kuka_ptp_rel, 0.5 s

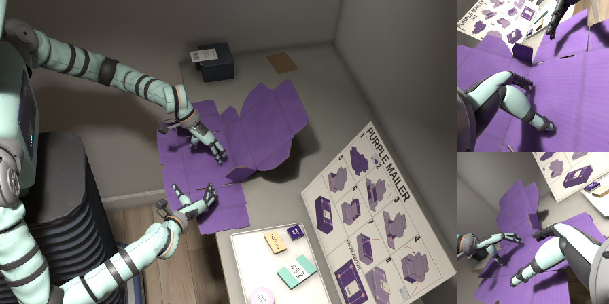R joints 8 30 -18 104 92 -36 47, 458 -103 912, 5 99 -14, 98 -7 -17, 81, tips 13 -11 103, 18 87 105, 4 90 105. L joints 45 26 -42 94 59 -78 39, 517 37 873, 1 -1 -100, -79 62 -1, 81, tips 13 7 104, 17 -89 104, 3 -88 106. Torso joints 284. Base. Camera 392 -895 1956, 13 65 -75, 98 -21 0

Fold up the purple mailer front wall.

R: PTP_REL {A1 -15.77, A2 -5.58, A3 5.04, A4 4.21, A5 30.23, A6 -16.67, A7 -29.28}
L: PTP_REL {A1 3.73, A2 -0.98, A3 -0.69, A4 -10.02, A5 9.76, A6 7.67, A7 -21.17}
L: SET_thumb({thumb_x -0.3, thumb_y 2.0, thumb_z 0.3})
